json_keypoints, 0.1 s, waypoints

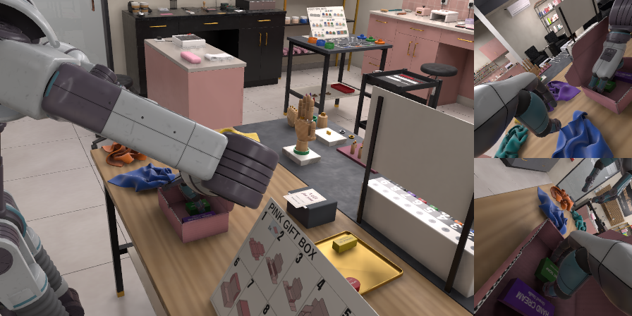R 489 41 33, 34 0 -94, 0 100 0, 53, tips 21 21 153, 30 94 155, 5 94 155. L 428 278 183, 19 -6 -98, -93 30 -20, 31, tips 21 -32 153, 30 -83 154, 6 -83 154. Base. Camera 36 -1096 794, 42 80 -44, 89 -45 3
{"right": {"points": [448.8, 40.9, 145.8, 489.4, 4.3, 32.9, 489.5, 77.3, 32.9], "thumb": [21.2, 20.7, 153.2], "index": [29.9, 94.2, 155.0], "middle": [5.2, 93.9, 155.0]}, "left": {"points": [405.0, 285.1, 300.4, 404.5, 285.8, 177.8, 451.7, 270.8, 188.0], "thumb": [21.0, -32.2, 153.5], "index": [30.2, -83.1, 154.2], "middle": [5.8, -83.1, 154.5]}, "base": [0.0, 0.0, 0.000]}

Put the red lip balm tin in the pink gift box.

{"right": {"points": [447.3, 40.4, 149.1, 488.5, 4.6, 36.3, 488.4, 76.9, 36.5], "thumb": [21.2, 21.8, 153.2], "index": [29.9, 93.7, 155.0], "middle": [5.2, 94.2, 154.9]}, "left": {"points": [405.8, 285.2, 300.5, 405.3, 285.8, 177.8, 452.6, 270.9, 188.0], "thumb": [21.0, -32.0, 152.8], "index": [30.2, -83.3, 154.3], "middle": [5.8, -82.5, 154.2]}, "base": [0.1, 0.0, 0.000]}
